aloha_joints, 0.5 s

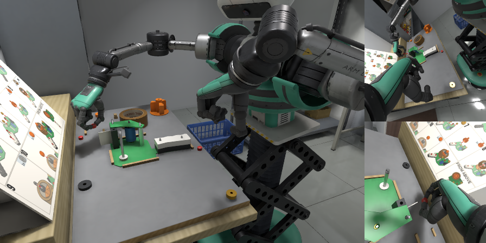R joints 102 41 -94 90 84 -51 13, 609 -89 94, 1 0 -100, 78 62 1, 3, tips 18 33 106, 19 58 108, 7 44 65, -9 41 57, -21 40 53. L joints 123 93 -91 123 128 -83 -45, 352 271 212, 1 0 -100, -17 99 0, 24, tips 16 -20 106, 16 -74 108, 6 -43 74, -10 -40 66, -22 -39 60. Torso joints 212. Base. Camera 587 643 440, -33 -84 -43, -93 36 -1
[2.151, 1.622, -1.594, 2.146, 2.238, -1.451, -0.789, 0.25, 0.016, -0.020, 0.106, 0.016, -0.074, 0.108, 0.006, -0.043, 0.074, -0.010, -0.040, 0.066, -0.022, -0.039, 0.060, 1.789, 0.724, -1.640, 1.570, 1.475, -0.894, 0.223, 0.03, 0.018, 0.033, 0.106, 0.019, 0.058, 0.108, 0.007, 0.044, 0.065, -0.009, 0.041, 0.057, -0.021, 0.040, 0.053, 0.212, 0.000, 0.000, 0.000]

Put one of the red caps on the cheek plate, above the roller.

[2.150, 1.622, -1.596, 2.145, 2.237, -1.450, -0.790, 0.25, 0.017, -0.020, 0.107, 0.016, -0.074, 0.108, 0.006, -0.044, 0.074, -0.010, -0.040, 0.066, -0.021, -0.039, 0.059, 1.904, 0.910, -1.667, 2.040, 1.252, -1.056, 0.778, 0.00, 0.018, 0.037, 0.103, 0.020, 0.049, 0.104, 0.007, 0.045, 0.063, -0.010, 0.043, 0.056, -0.021, 0.041, 0.051, 0.212, 0.000, 0.000, 0.000]
